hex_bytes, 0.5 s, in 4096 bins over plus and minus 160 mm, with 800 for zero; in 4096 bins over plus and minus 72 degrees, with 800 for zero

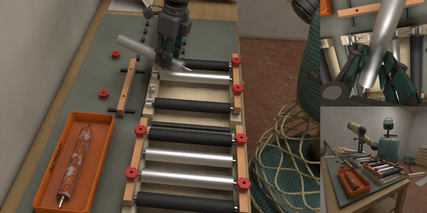R 19 627 869, -12 99 -2, 51 8 85, 33. Base. Camera 814, 0 69 73, 100 0 0

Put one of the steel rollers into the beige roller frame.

3DE98588B7E18195A0CAA800800800
